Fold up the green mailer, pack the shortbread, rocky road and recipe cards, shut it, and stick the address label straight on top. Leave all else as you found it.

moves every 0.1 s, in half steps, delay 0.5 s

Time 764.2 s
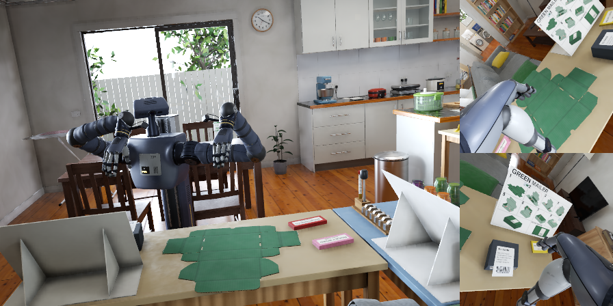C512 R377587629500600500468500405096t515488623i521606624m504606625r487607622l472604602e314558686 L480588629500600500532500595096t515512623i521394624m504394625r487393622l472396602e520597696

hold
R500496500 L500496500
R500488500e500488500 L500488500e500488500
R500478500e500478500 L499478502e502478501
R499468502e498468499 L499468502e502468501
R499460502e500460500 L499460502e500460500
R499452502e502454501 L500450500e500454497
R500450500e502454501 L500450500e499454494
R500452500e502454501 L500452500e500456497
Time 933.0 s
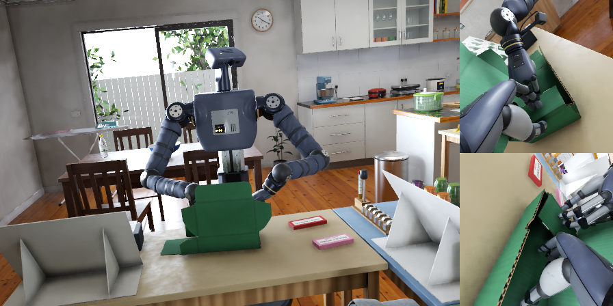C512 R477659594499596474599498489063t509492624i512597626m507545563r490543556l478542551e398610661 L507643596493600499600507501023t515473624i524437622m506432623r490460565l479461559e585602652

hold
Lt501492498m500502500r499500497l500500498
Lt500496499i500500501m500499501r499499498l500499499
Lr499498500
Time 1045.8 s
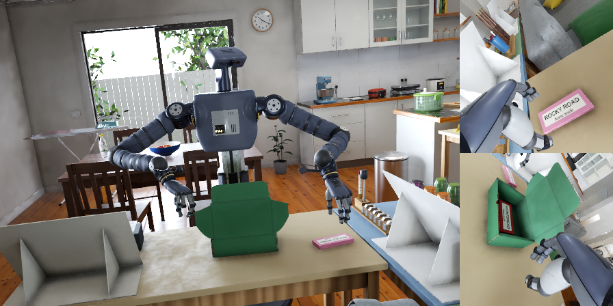C512 R442627592500597475583486446029t515525624i523569625m506569625r490540566l479539559e363580670 L584637580500600500473501596075t515498624i524408625m506408625r490460566l479461560e615583675

L499498504
hold
hold
L495506496
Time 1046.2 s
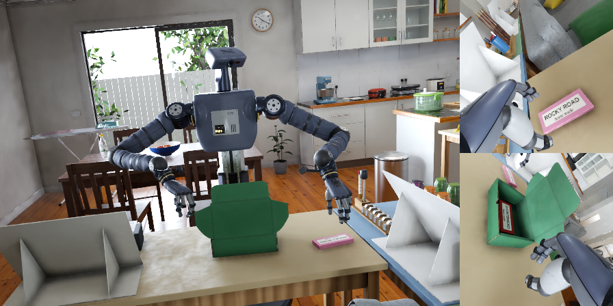C512 R442627592500597475583486446029t515525624i523569625m506569625r490540566l479539559e363580670 L584637580501600499473501596075t515498624i524408625m506408625r490460566l479461560e615583676

L478536482500502500500
L463568470500504500500
L468578472
L484572485
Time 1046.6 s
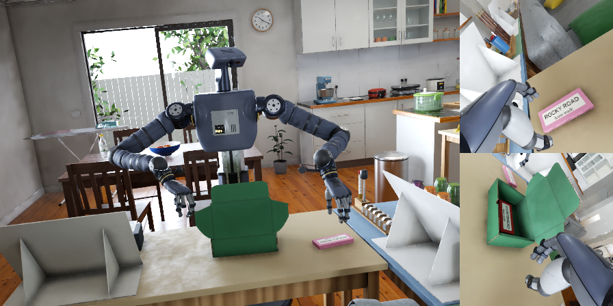C512 R442627592500597475583486446029t515525624i523569625m506569625r490540566l479539559e363580670 L583637581501600499473501596075t515498624i524408625m506408625r490460566l479461560e615582676

L494556495e483520496
L499538502
L502520501
hold
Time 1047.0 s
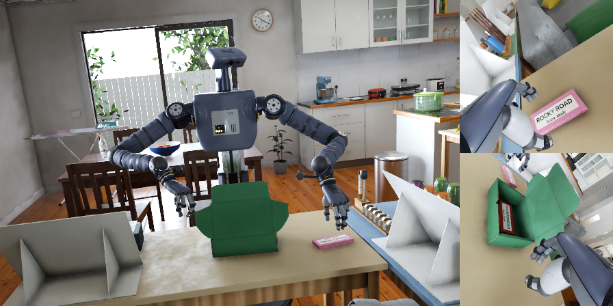C512 R442627592500597475583486446029t515525624i523569625m506569625r490540566l479539559e363580670 L578647576500600500474500597075t515498624i524408625m506408625r490460566l479461560e608592672

hold
hold
hold
hold
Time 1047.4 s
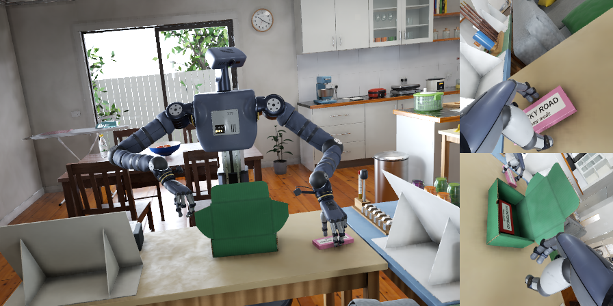C512 R442627592500597475583486446029t515525624i523569625m506569625r490540566l479539559e363580670 L577658575501600500474501597075t515498624i524408625m506408625r490460566l479461560e605595671

L500498500
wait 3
Lt500495500i500505500m500505500
hold
Lt500495500i500505500m500505500
Lt500495500i500505500m500505500
